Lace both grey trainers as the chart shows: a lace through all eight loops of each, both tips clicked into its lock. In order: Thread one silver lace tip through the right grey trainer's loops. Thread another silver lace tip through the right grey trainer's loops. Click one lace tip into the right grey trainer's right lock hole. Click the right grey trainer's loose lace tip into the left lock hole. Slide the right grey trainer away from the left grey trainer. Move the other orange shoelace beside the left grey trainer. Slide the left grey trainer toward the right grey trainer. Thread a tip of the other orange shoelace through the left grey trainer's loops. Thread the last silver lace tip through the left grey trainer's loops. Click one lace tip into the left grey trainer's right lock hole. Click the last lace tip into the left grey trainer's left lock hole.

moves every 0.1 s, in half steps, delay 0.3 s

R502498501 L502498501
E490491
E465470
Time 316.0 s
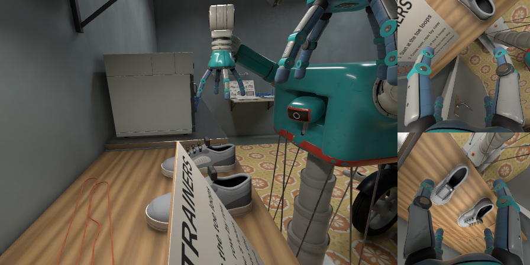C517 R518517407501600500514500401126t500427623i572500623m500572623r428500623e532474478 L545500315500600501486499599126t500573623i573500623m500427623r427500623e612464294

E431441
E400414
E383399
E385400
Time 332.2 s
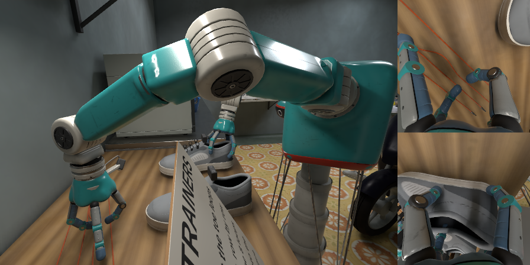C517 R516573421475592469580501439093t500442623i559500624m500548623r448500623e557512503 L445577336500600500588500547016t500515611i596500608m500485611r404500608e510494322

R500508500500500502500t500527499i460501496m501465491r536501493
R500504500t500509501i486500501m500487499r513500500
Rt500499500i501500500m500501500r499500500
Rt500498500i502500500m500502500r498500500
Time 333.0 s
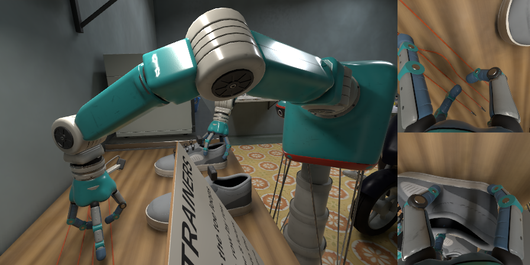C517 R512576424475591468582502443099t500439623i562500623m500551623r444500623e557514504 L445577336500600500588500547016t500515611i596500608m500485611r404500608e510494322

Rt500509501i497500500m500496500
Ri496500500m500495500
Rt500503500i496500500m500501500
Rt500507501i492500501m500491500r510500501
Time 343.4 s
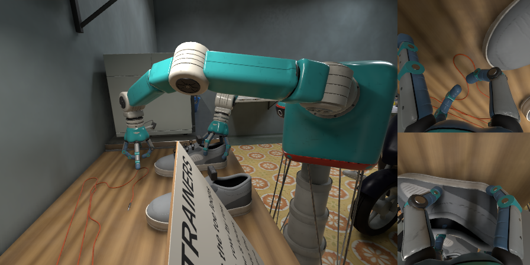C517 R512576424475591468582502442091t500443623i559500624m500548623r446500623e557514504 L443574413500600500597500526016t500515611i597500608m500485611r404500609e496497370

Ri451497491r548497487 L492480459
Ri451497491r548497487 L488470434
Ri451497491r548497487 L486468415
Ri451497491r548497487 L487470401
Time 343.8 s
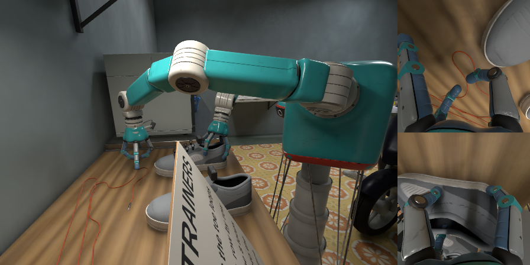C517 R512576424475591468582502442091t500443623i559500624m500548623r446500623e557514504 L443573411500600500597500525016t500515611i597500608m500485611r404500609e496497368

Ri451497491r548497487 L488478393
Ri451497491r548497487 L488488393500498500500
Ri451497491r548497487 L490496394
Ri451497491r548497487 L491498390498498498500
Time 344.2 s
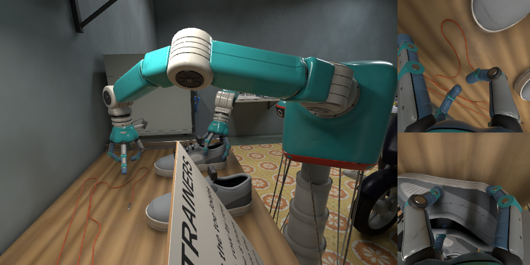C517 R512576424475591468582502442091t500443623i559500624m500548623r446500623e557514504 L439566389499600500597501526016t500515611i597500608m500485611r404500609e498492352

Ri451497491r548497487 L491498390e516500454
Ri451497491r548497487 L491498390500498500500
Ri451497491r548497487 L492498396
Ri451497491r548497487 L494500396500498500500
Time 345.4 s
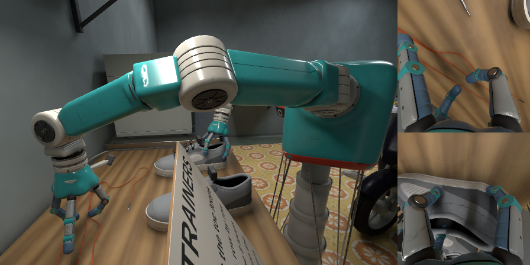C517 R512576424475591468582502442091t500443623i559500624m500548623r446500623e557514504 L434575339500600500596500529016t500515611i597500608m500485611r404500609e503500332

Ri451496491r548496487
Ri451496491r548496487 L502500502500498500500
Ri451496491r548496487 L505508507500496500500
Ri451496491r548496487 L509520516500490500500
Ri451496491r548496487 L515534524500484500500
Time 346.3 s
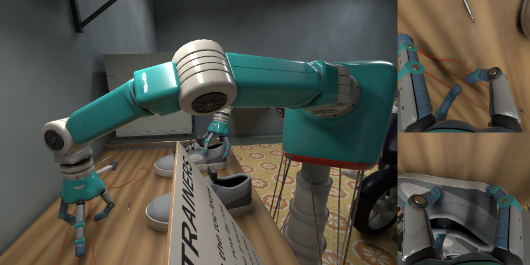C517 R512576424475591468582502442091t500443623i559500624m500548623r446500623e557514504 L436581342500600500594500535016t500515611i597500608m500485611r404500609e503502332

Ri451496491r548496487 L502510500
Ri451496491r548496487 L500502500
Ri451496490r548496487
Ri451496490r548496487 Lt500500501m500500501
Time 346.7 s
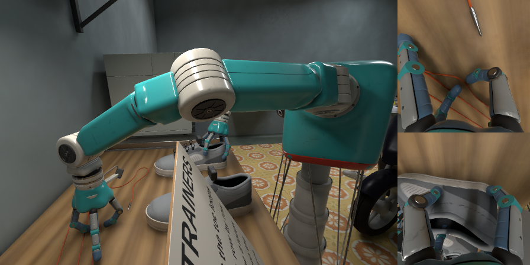C517 R512576424475591468582502442091t500443623i559500624m500548623r446500623e557514504 L438588345500600500591500542016t500515611i597500608m500485611r404500609e502505333

Ri451496490r548496487
Ri451496490r548496487 Lt500496501m500504501
Ri451496490r548496487 Lm500505500
Ri451496490r548496487 Lt500495500m500505500
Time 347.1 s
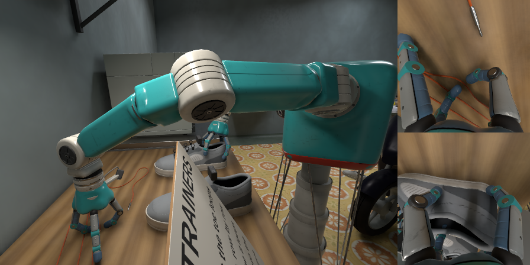C517 R512576424475591468582502442091t500443623i559500624m500548623r446500623e557514504 L437589345500600500591500542016t500514611i597500608m500485611r404500609e502505333

Ri451496490r548496487 Lt500495500m500505500
Ri451496490r548496487 Lt500495500m500505500
Ri451496490r548496487 Lt500496500m500505500
Ri451496490r548496487 Lt500496500m500505500
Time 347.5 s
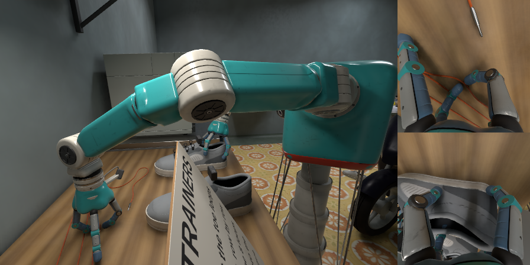C517 R512576424475591468582502442091t500443623i559500624m500548623r446500623e557514504 L437589345500600501591500542007t500510611i597500608m500489611r404500609e502505333

Ri451496491r548496487 Lt500495500m500505501
Ri451496491r548496487 Lm500506502
Ri451496491r548496487 Lt500493494i499500501m500510492r501500501
Ri451496491r548496487 Lt500485487i497500503m500520481r504500503
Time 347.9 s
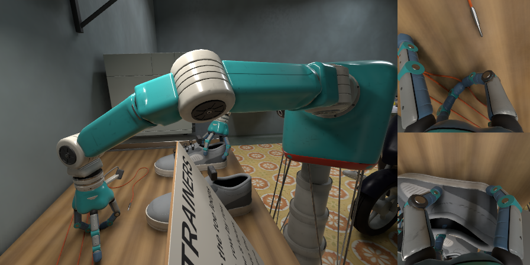C517 R512576424475591468582502442091t500443623i559500624m500548623r446500623e557514504 L437589345500600501591500542000t500505612i597500608m500494612r404500609e502505333

Ri451496491r548496487 L502506498498500500500t500480479i494500505m500527469r505500504
Ri451496490r548496487 Lt500480480i493500505r505500504
Ri451496490r548496487 Li494500504r505500504
Ri451496491r548496487 L500502498i495500504r505500504
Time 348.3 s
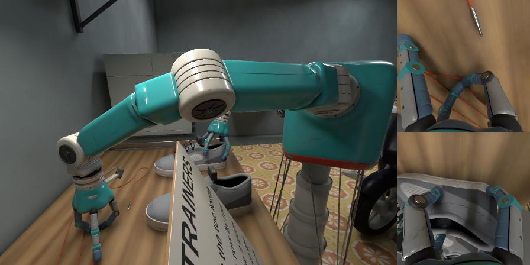C517 R512576424475591468582502442091t500443623i559500624m500548623r446500623e557514504 L437588345500600501591500542000t500505613i596500609m500495612r405500610e502505333

Ri451496491r548496487 L500498498i494500504r506500504
Ri451496491r548496487 L500494498r506500504e499494504
Ri451496490r548496487 L502486498i494500504r506500504e502488500
Ri451496490r548496487 L502480498i494500504r506500503e502488498
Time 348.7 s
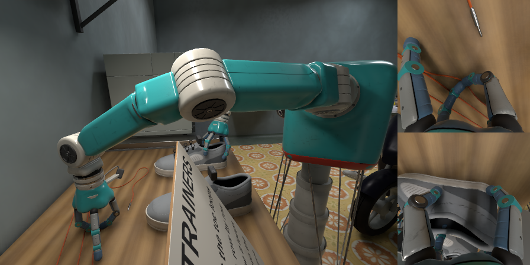C517 R512576424475591468582502442091t500443623i559500624m500548623r446500623e557514504 L437588345500600500591500542000t500505613i591500613m500495612r411500614e502505333

Ri451496490r548496487 L500472498i494500503r505500503e505484497
Ri451496491m500455485r548496487 L500466500i494500503r504500502
Ri451496491r548496487 L500462500i494500503r504500502
Rt500537494i451496490r548496487 L502470498i495500503
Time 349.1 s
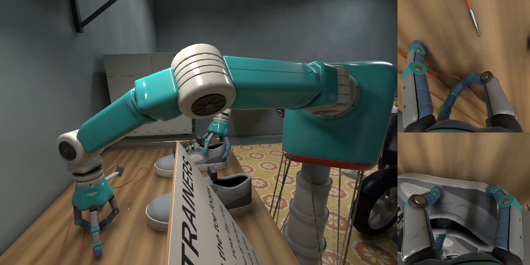C517 R512576424475591468582502442091t500443623i559500624m500548623r446500623e557514504 L438586345500600500591500542000t500504613i584500618m500495613r418500619e502502332

Ri451496491r548496487 Li496500502r503500501
Ri451496491r548496487 Lr503500501
Ri451496491r548496487 L500498500
Ri451496491r548496487
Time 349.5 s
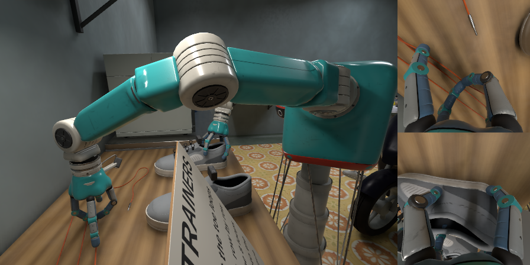C517 R512576424475591468582502442091t500443623i559500624m500548623r446500623e557514504 L438580345500600500591500542000t500504613i578500621m500495613r422500621e503499332

Ri451496491r548496487
Ri451495491r548496487
Ri451495491r548496487
Ri451495491r548496487 L500494502
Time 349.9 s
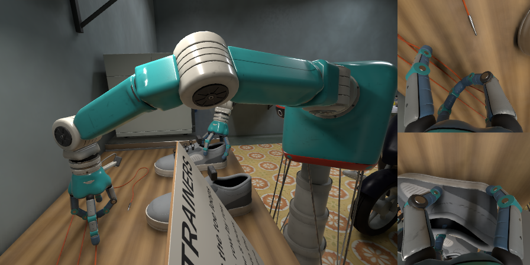C517 R512576424475591468582502442091t500443623i559500624m500548623r446500623e557514504 L437579345500600500591500542000t500504613i575500622m500495613r425500622e503499332

Ri451495491r548496487 L498484508499504504500
Ri451495491m500456485r548496487 L494468517498508508500
Ri451495491r548496487 L490448527497512512500
Ri451495491r548496487 L486434536495514513500
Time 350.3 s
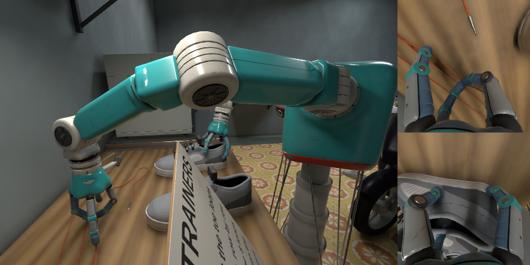C517 R512576424475591468582502442091t500443623i559500624m500548623r446500623e557514504 L437579345500600500591500542000t500504613i575500622m500495613r425500622e503499332

Ri451495491r548496487 L485426542495516515500
Ri451495491r548496487 L484426546495516515500
Ri451495491r548496487 L486432548495514515500
Ri451495491r548496487 L488442557496512511500e498468526
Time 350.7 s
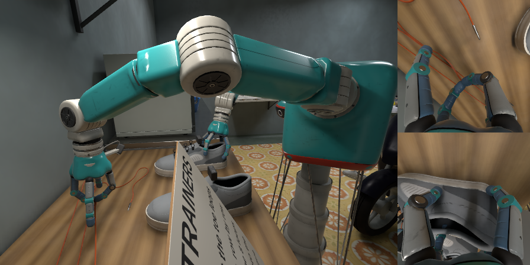C517 R512576424475591468582502442091t500443623i559500624m500548623r446500623e557514504 L435568352491600497594510533000t500504613i575500622m500495613r425500622e505491332

Ri451495491r548496487 L491456572498508508500
Ri451495491r548496487 L493468582499504504500
Ri451495491r548496487 L496478585
Ri451495491r548496487 L498480585
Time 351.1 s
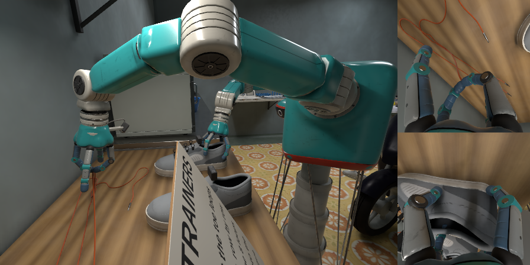C517 R512576424475591468582502442091t500443623i559500624m500548623r446500623e557514504 L432555361482598495595519524000t500504613i575500622m500495613r425500622e505486334

Ri451495491r548496487 L500482588
Ri451495491r548496487 L500484586
Ri451495491r548496487 L500484586
Ri451495491r548496487 L498494575
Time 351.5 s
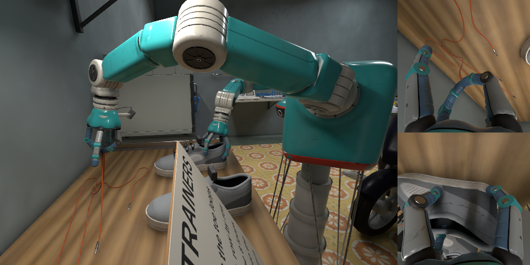C517 R512576424475591468582502442091t500443623i559500624m500548623r446500623e557514504 L431550379480598495595521522000t500504613i575500622m500495613r425500622e502484345

Ri451495491r548495487 L498512557
Ri451495491r548495487 L498536536
Rt500538494i451495491r548495487 L499558514e492526517
Ri451495491r548495487 L498574500e492530509
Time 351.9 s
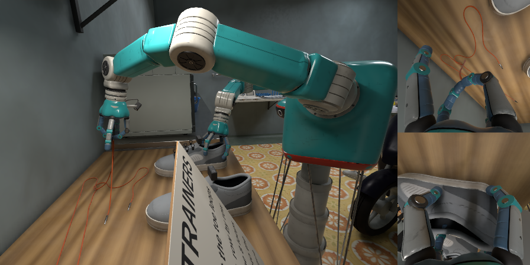C517 R512576424475591468582502442091t500443623i559500624m500548623r446500623e557514504 L430548397480598495595520522000t500504613i575500622m500495613r425500622e499485359

Ri451495491r548495487 L497576495
Ri451495491r548495487 L499574496
Rt500537494i451495491r548495487 L499570496
Ri451495491r548495487 L498564498
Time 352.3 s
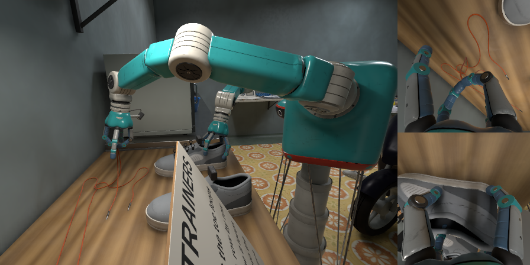C517 R512576424475591468582502442091t500443623i559500624m500548623r446500623e557514504 L430560402480598495595520522000t500504613i575500622m500495613r425500622e497490364

Rt500538494i451495491r548495487 L500556498502502502500
Ri451495491r548495487 L502544498
Ri451495491r548495487 L502528498500500500500
Rt500537494i451495491r548495487 L500514500t500482481i501500500m500525472r499500500
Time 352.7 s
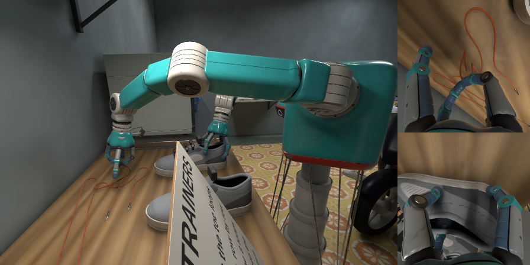C517 R512576424475591468582502442091t500443623i559500624m500548623r446500623e557514504 L429575401480598495595520522000t500504613i575500622m500495613r425500622e496499365

Ri451495491r548495487 L502504500t500491488i508500496m500516483r492500496
Rt500538494i451495491r548495487 L502500498t500504495i516500490m500500494r488500494
Ri451495491r548495487 Lt500510498i516500490m500491498r485500491
Ri451495491r548495487 Lt500510500i513500491m500489500r488500492
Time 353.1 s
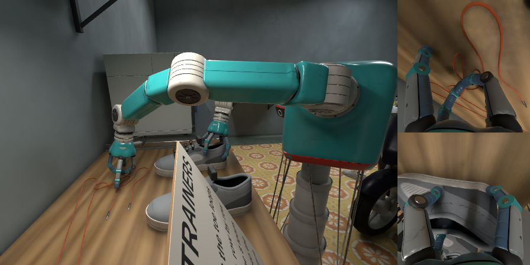C517 R512576424475591468582502442091t500443623i559500624m500548623r446500623e557514504 L429583401480598495595521522000t500504613i576500622m500495613r425500622e495503366

Ri451495491r548495487 Li508500494r492500494
Ri451495491r548495487 Lt500503501m500496501r495500495
Ri451495491r548495487 Lr496500497
Ri451495491r548495487 L504488501t500499500
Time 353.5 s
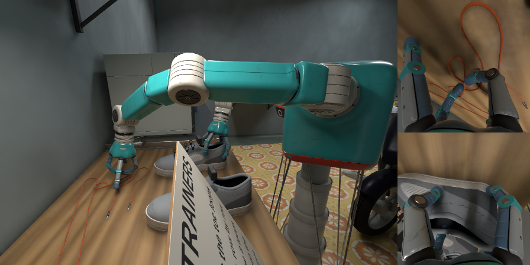C517 R512576424475591468582502442091t500443623i559500624m500548623r446500623e557514504 L429583401480598495595521522013t500514611i594500611m500487610r408500613e495503366

Ri451495491r548495487 L510468500t500499500
Rt500537494i451495491r548495487 L516450501
Ri451495491r548495487 L518442500
Rt500538494i451495491r548495487 L514450501
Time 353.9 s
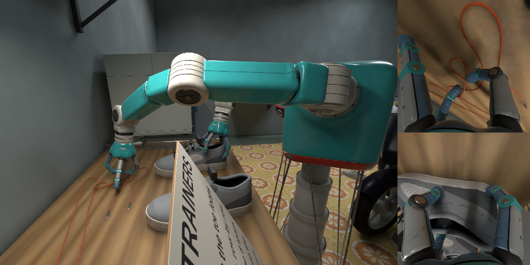C517 R512576424475591468582502442091t500443623i559500624m500548623r446500623e557514504 L430582401480598495595521522017t500515611i596500609m500485611r405500609e495501365

Ri451495491r548495487 L508472500
Ri451495491r548495487
Ri451495491r548495487
Rt500537494i451495491r548495487
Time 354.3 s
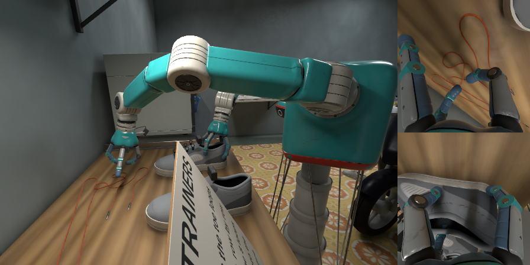C517 R512576424475591468582502442091t500443623i559500624m500548623r446500623e557514504 L433572401480598495595521522016t500515611i596500609m500485611r404500609e497494361

Ri451495491r548495487
Rt500538494i451495491r548495487
Ri451495491r548495487
Ri451495491r548495487
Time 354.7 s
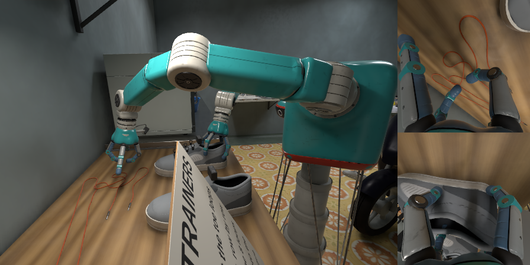C517 R512576424475591468582502442091t500443623i559500624m500548623r446500623e557514504 L433571401480598495595521522016t500515611i596500609m500485611r404500609e497494361

Ri451495491r548495487 L504492493
Ri452495491r548495487 L508484483
Ri452495491r548495487 L516474465500494500500
Ri452495491r548495487 L525466448502486498500e516460452
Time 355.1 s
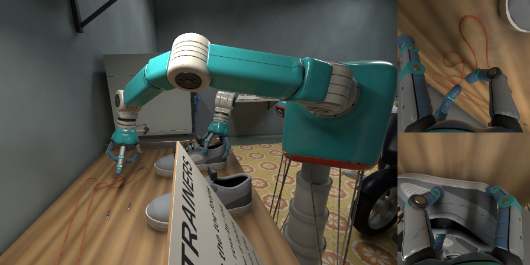C517 R512576424475591468582502442091t500443623i559500624m500548623r446500623e557514504 L433571401480598495595521522016t500515611i596500609m500485611r404500609e497494361

Ri452495491r548495487 L529464443505464497500
Rt500537495i451495491r548495487 L527476453510434494500
Rt500538494i452495491r548495487 L524486464512408492500
Ri452495491r548495487 L523494470512396492500
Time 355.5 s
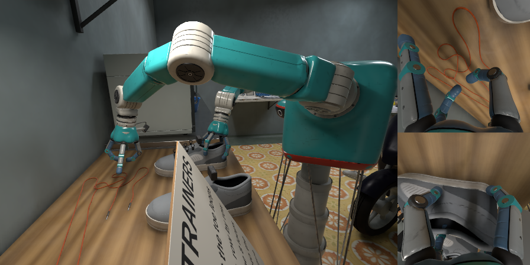C517 R512576424475591468582502442091t500443623i559500624m500548623r446500623e557514504 L436567394480598495594520526016t500515611i596500609m500485611r404500609e499489354

Rt500537494i452495491r548495487 L522496472514390491500e504492491
Ri452495491r548495487 L520498472514388491500e506496483
Rt500538494i452495491r548495487 L520498472514388493500e506502471
Ri452495491r548495487 L522498472511390496500
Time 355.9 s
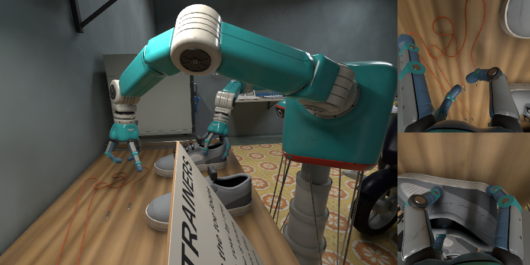C517 R512576424475591468582502442091t500443623i559500624m500548623r446500623e557514504 L441564386489599493562512577016t500515611i596500609m500485611r404500608e501485349

Ri452495491r548495487 L524498474507392497500e511500466
Rt500537495i452495491r548495487 L523496476504390499500
Rt500538494i452495491r548495487 L522498474502388500500e513498466
Rt500537494i452495491r548495487 L522496474500388502500e515494468
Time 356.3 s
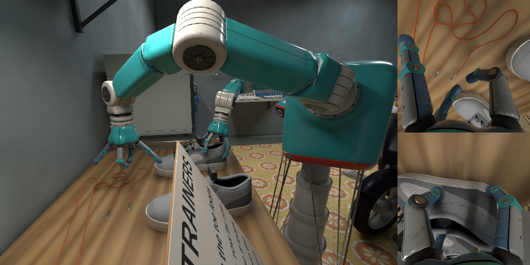C517 R512576424475591468582502442091t500443623i559500624m500548623r446500623e557514504 L446564380499600499486501599016t500515611i596500609m500485611r404500608e502484343

Rt500538494i452495491r548495487 L522502472500390500500e515496470
Ri452495491m500457486r548495487 L522506476500394500500e515500470
Ri452494491r548495487 L519520479500412500500
Ri452494491r548495487 L513544486500440502500
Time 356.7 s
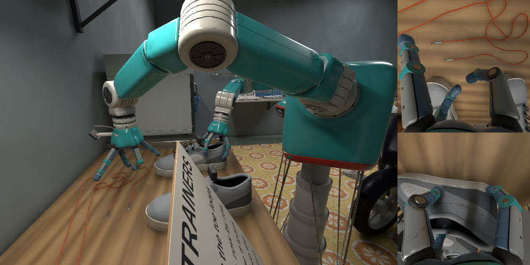C517 R512576424475591468582502442091t500443623i559500624m500548623r446500623e557514504 L451564375500600500418500557016t500515611i596500609m500485611r404500608e505483336

Ri452494491r548495487 L508554491500468500500e493528494
Ri452494491r548495487 L503548497500486500500e490532498
Ri452494491r548495487 L500528498
Rt500537495i452494491r548495487 L500510500
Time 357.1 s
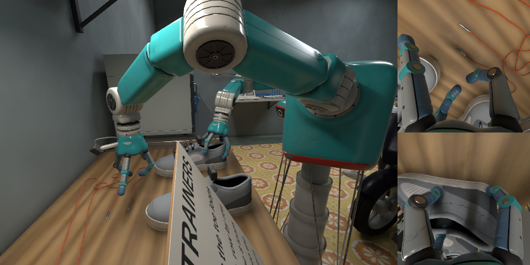C517 R512576424475591468582502442091t500443623i559500624m500548623r446500623e557514504 L454571371500600500400500495016t500515611i596500609m500485611r404500608e506486332

Rt500537494i452494491r548495487
Rt500538494i452494491r548495487
Ri452494491r548495487
Ri452494491r548495487 L498502498
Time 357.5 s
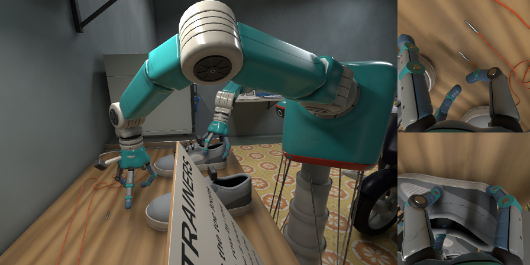C517 R512576424475591468582502442091t500443623i559500624m500548623r446500623e557514504 L454576370500600500400500491016t500515611i596500609m500485611r404500608e505489332

Ri452494491r548495487 L495508495
Ri452494491r548495487 L486522491500498500500
Ri452494491r548495487 L478536487500496500500
Ri452494491r548495487 L477542485500496500500
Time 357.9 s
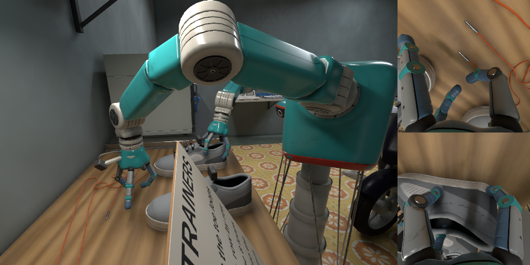C517 R512576424475591468582502442091t500443623i559500624m500548623r446500623e557514504 L454577370500600500400500492016t500515611i596500609m500485611r404500608e505489332

Ri452494491r548495487 L484538488500496500500
Rt500537494i452494491r548495487 L491530492
Ri452494491r548495487 L497520497
Rt500538494i452494491r548495487 L500510498
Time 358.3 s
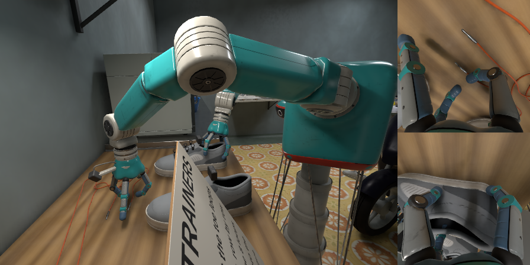C517 R512576424475591468582502442091t500443623i559500624m500548623r446500623e557514504 L450584368500600500401500490016t500515611i596500609m500485611r404500608e503494335

Ri452494491r548495487 L502502498
Ri452494491r548495487
Ri452494491r548495487
Ri452494491r548495487
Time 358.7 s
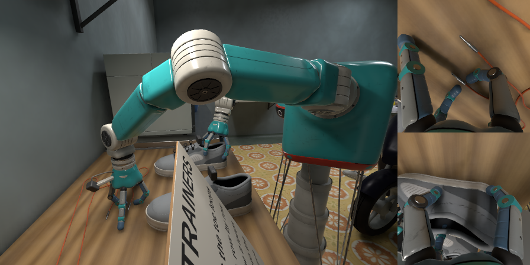C517 R512576424475591468582502442091t500443623i559500624m500548623r446500623e557514504 L449589367500600500401500488016t500514611i596500609m500485611r404500608e502497336

Ri452494491r548495487
Ri452494491r548495487 Lm500500501
Ri452494491r548495487 L500498498t500496500m500504500
Ri452494491r548495487
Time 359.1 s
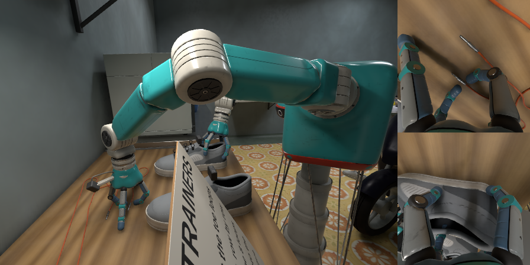C517 R512576424475591468582502442091t500443623i559500624m500548623r446500623e557514504 L449589367500600500401500488016t500514611i596500609m500485611r404500608e502497336

Ri452494491r548495487 L500498500t500496500m500505500
Ri452494491r548495487 Lt500496500m500505500
Ri452494491r548494487 Lt500496500
Ri452494491r548494487 Lt500496500m500505500
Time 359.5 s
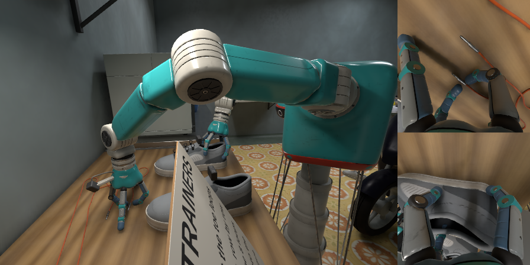C517 R512576424475591468582502442091t500443623i559500624m500548623r446500623e557514504 L449589367500600500401500488010t500511611i596500609m500488611r404500608e502497336

Ri452494491r548494487 Lt500495500m500505500
Ri452494491r548494487 Lt500497497m500505496r501500501
Ri452494491r548494487 L502496498i499500501r503500502
Ri452494491r548494487 L502492498t500498497m500505495r503500503
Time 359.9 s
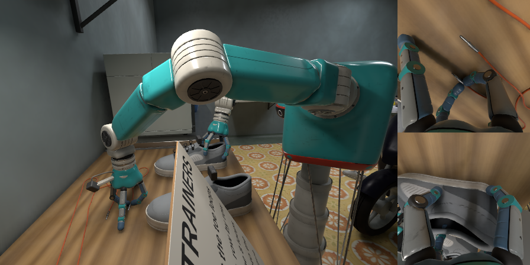C517 R512576424475591468582502442091t500443623i559500624m500548623r446500623e557514504 L449589367500600500401500488002t500507611i596500609m500492611r404500608e502497336

Rt500537494i452494491r548494487 L500486500i498500502r503500503
Ri452494491r548494487 L500482500t500496498i498500502m500506496r503500503
Rt500538494i452494491r548494487 L500478500t500495497i498500502m500507495r502500501
Ri452494491r548494487 L500472500
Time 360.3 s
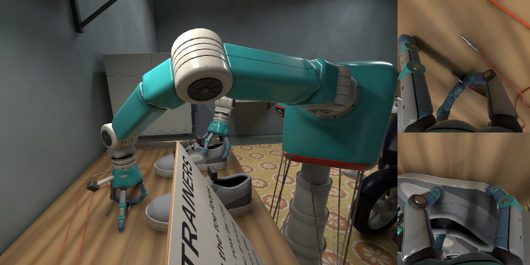C517 R512576424475591468582502442091t500443623i559500624m500548623r446500623e557514504 L449588367500600500401500488000t500507610i595500610m500493610r406500610e502497336

Ri452494491r548494487 L500466500t500494496i498500501m500509494
Ri452494491r548494487 L502464498i498500501m500510493r499500499
Ri452494491r548494487 L502472498t500493495i499500501m500511492
Ri452494491r548494487 L502484500t500493494i496500503m500512491
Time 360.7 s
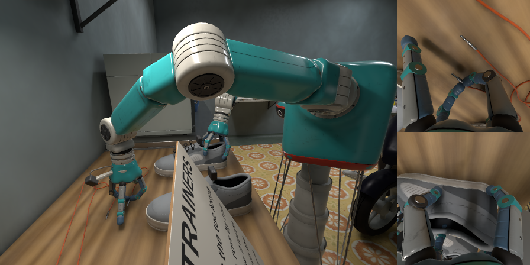C517 R512576424475591468582502442091t500443623i559500624m500548623r446500623e557514504 L449584367500600500401500488000t500506611i593500611m500493611r410500614e503495335

Ri452494491r548494487 L500494500
Ri452494491r548494487 Lt500491493i498500502m500514489r498500498
Ri452494491r548494487 Li498500501
Ri452494491r548494487 L503496503500508500500t500490492i498500501m500515488
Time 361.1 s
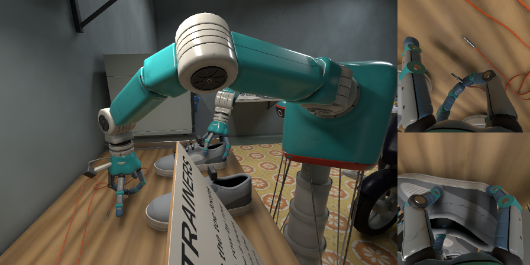C517 R512576424475591468582502442091t500443623i559500624m500548623r446500623e557514504 L449579367500600500401500488000t500506611i591500613m500493611r412500615e504492333

Ri452494491r548494487 L507490506500522500500m500516487r497500498
Ri452494491r548494487 L514478511500546500500t500490491i497500502m500517486r497500498
Ri452494491r548494487 L522466519500576500500
Ri452494491r548494487 L527460526500598500500t500488490i497500502m500518484r499500499e510478492
